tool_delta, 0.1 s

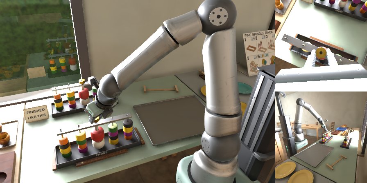R -163 546 666, -37 87 33, 67 -1 75, 31. Base. Camera 718, 0 53 85, 100 -1 0

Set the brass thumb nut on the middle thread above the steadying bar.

R499500503500500500495 B500500500
